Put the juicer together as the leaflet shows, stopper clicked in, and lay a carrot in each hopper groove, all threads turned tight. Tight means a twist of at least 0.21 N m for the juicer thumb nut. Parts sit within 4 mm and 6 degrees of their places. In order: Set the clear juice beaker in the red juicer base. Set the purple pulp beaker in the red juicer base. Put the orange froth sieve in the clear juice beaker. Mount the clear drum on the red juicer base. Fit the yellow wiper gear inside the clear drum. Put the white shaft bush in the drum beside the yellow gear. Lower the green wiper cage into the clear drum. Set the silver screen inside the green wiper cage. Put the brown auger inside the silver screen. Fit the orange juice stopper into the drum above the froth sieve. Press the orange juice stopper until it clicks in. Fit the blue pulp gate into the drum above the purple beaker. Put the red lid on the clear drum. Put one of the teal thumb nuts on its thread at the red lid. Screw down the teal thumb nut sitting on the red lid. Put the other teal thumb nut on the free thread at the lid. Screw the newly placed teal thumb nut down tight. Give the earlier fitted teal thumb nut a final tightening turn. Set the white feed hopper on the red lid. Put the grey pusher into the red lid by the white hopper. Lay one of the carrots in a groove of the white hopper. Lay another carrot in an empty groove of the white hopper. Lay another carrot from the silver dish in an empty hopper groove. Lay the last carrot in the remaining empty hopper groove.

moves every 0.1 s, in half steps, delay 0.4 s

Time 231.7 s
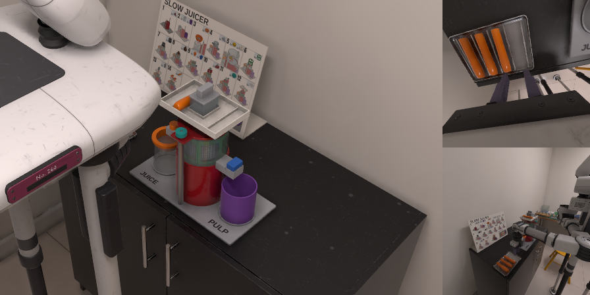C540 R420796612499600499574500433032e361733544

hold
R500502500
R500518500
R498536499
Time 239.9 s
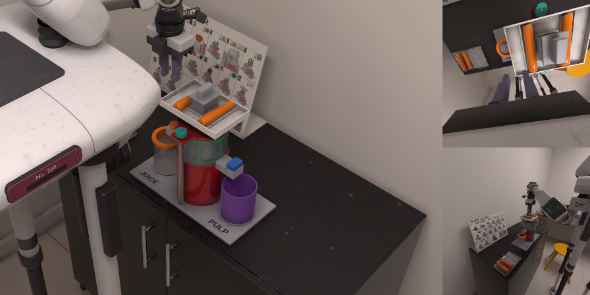C540 R475728579500600499576500434027e389695573

R448576558
R446576559
R446576559
R446576559
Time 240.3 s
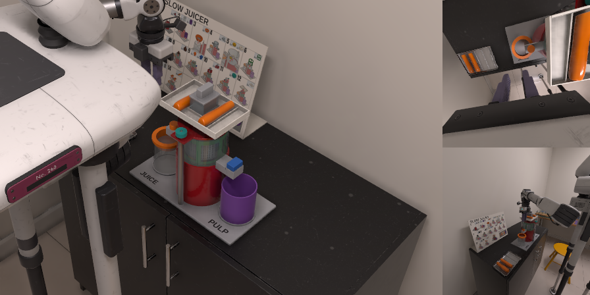C540 R464741591500600499575500434027e378700565

R448576558
R446578559
R446578559
R446576559
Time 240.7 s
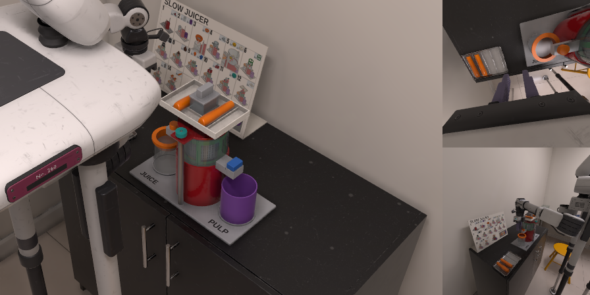C540 R451759605500600499575500434027e373710561

R446576559502502501500
R448576561
R449576559
R452572556
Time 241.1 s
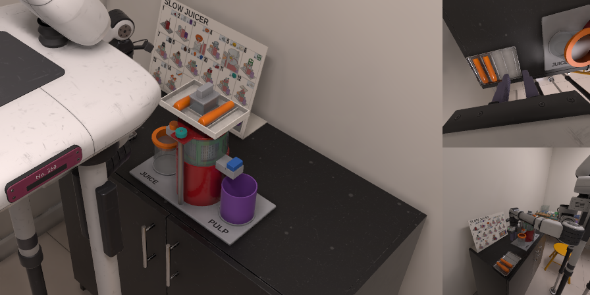C540 R439776618500600499575500434027e370719560

R461558546
R469542534
R484522518
hold
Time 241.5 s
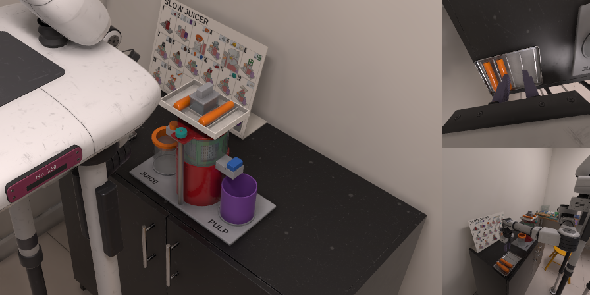C540 R428792630499600499575500433027e371727561

hold
hold
R500500500
hold
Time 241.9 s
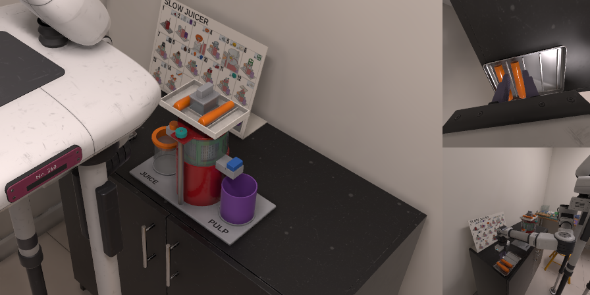C540 R421802637499600499575500433027e372732563

R500512500
R500530500
R501544498
R500546497e503530500
R498534499
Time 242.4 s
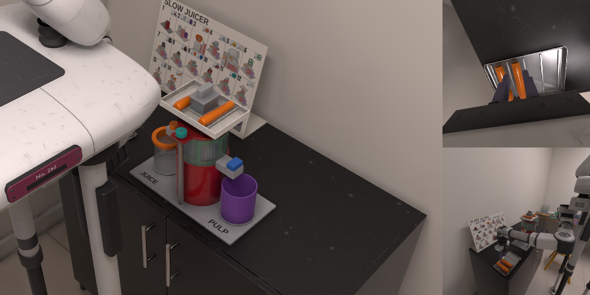C540 R421802637499600500575501433027e372732563

R500516500
hold
R500500500
R500500500500502500488
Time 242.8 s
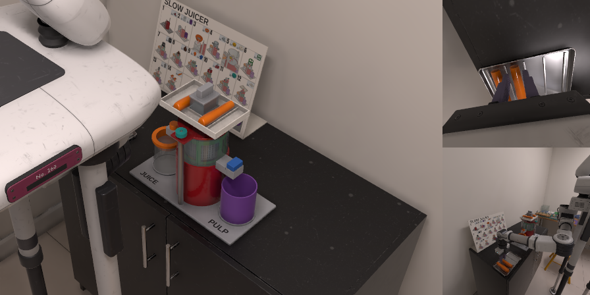C540 R421810637499600500574501433027e373736563

hold
R500500500
hold
hold
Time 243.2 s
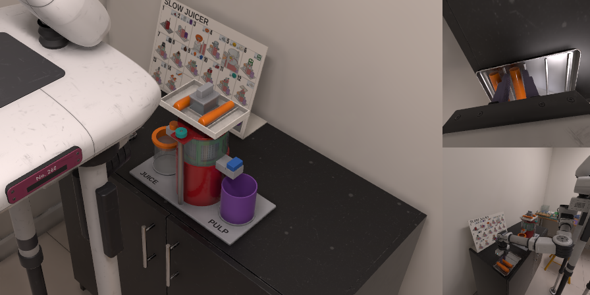C540 R421812637499600500574501433027e373738563

hold
hold
hold
R500472500
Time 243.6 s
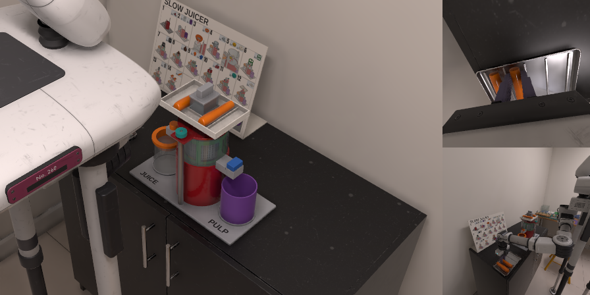C540 R421812637499600500574500433020e373738563

R505444497
R520424486
R535418475
R550418464
R559422456498498499500
R566424451
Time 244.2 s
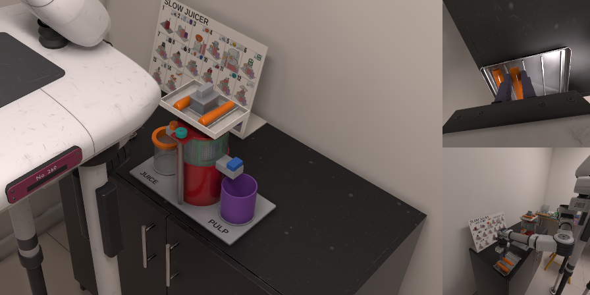C540 R422804637499600500574501433020e372735563

R567424452e511468512
R567424452
R566424454
R566424454
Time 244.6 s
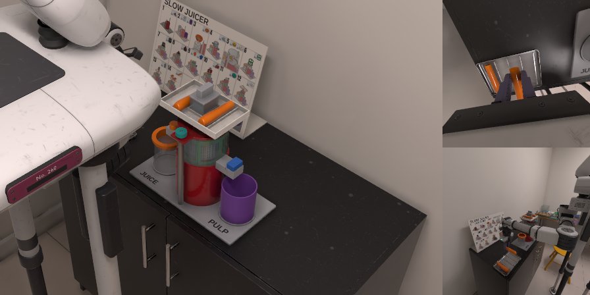C540 R431789630499600500574501433020e372726563

R566424454
R564424453
R566424451
R567424452
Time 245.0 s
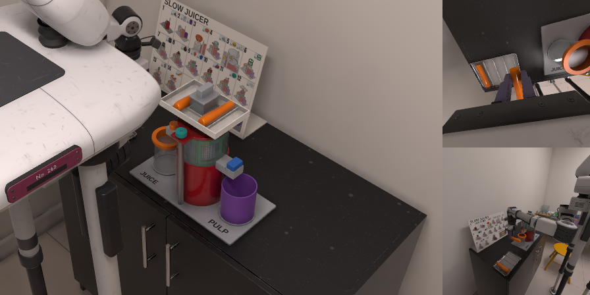C540 R447771619499600500575500433020e374718565

R566424454
R566424454
R566426451
R569430451500498500500
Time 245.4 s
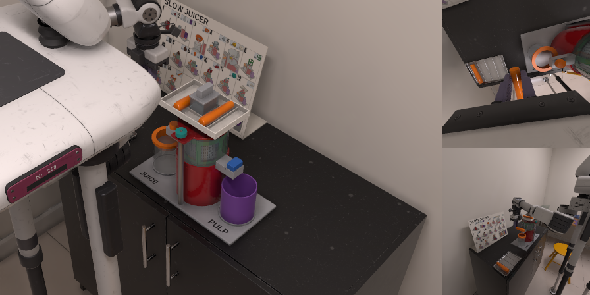C540 R461755609499600500575500433020e380708569

R570438449
R569460451
R561486457
R539516473
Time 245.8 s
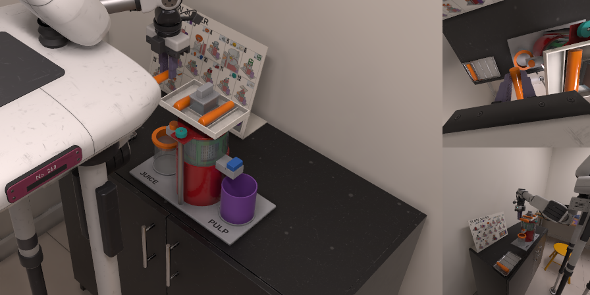C540 R475739599499600500575500434020e389697574

R518536489
R503530497
R500512500
hold
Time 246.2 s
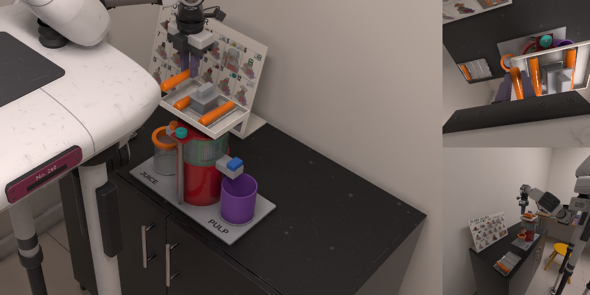C540 R489732589499600500575501434020e400689577

hold
R500502500504500498500
R500502500507502495500
R500502500508502494500
R500504500507500492500
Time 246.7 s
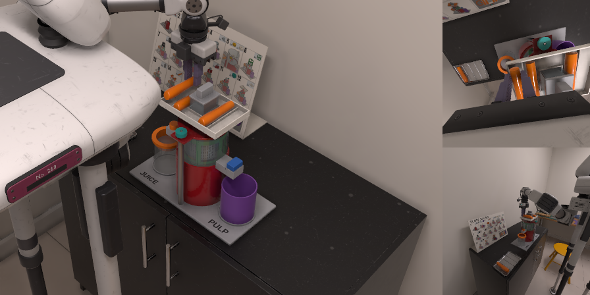C540 R490737589500600500575500434020e401690579

R500510500504500495500
R500512500
R500508500
hold
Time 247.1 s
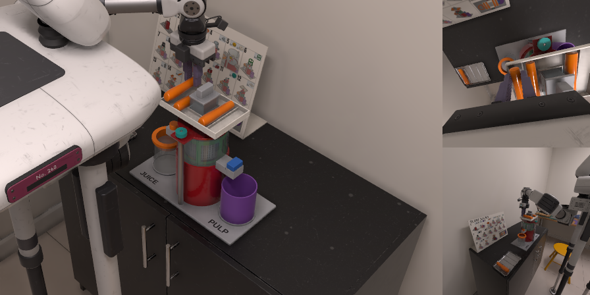C540 R490737589502600504575501434020e399690578

hold
R499500502500500500510
R500500500500500500503
R500500500
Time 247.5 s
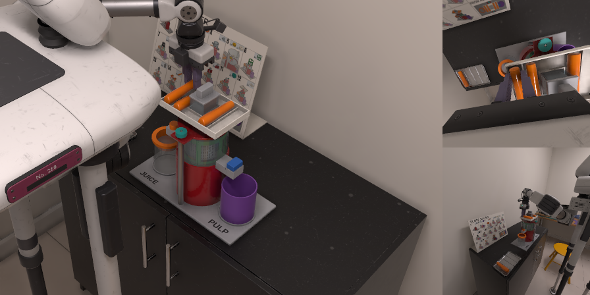C540 R490739589504600506575501434020e398692578

hold
hold
hold
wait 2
R499474502
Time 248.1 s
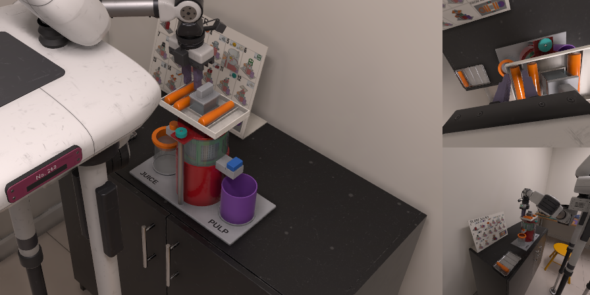C540 R490739589505600506575501434025e398692578

R492450506500500500506
R466454524e480500486
R438482544499500502500
R426520555
R428550554499500502500
R430566551499500502500
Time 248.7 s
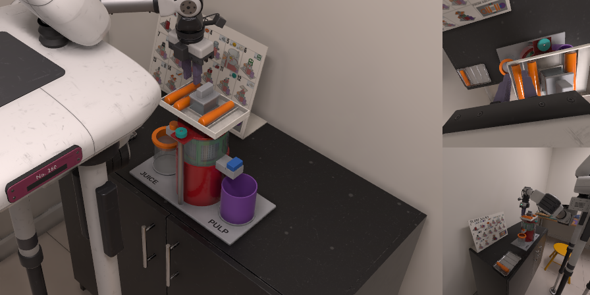C540 R489736589504600506575501434023e398690577

R433570551499500502500
R433572551499500502500
R434572549499500502500
R434570549
